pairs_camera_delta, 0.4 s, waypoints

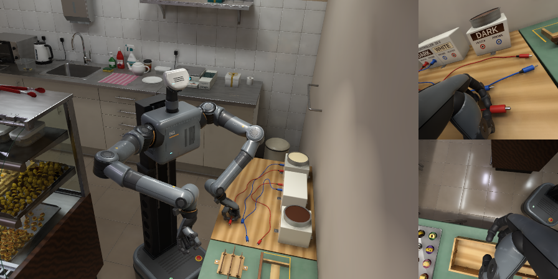R -60 431 1269, 47 84 -27, -58 53 62, 13, tips 17 26 108, 26 67 109, 6 44 75, -13 40 67. L 116 433 1760, -4 97 25, -98 1 -20, 0, tips 17 -36 106, 25 -53 109, 6 -45 64, -13 -41 57. Base. Camera 1254, 3 -87 -49

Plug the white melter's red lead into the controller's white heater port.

R: position x=+0 y=+0 z=+0 grip=+1 thumb thumb_x=+0 thumb_y=+0 thumb_z=+0 index index_x=+0 index_y=-1 index_z=+0 middle middle_x=+0 middle_y=+0 middle_z=+0 ring ring_x=+0 ring_y=+0 ring_z=+0 | L: position x=+28 y=-36 z=+8 rotation rx=-1.6 ry=-16.8 rz=-4.0 thumb thumb_x=+1 thumb_y=-2 thumb_z=+0 index index_x=+0 index_y=+3 index_z=-1 middle middle_x=+0 middle_y=+1 middle_z=+2 ring ring_x=+0 ring_y=+0 ring_z=+2 | base forward=+0 left=+0 turn_left=+0.0
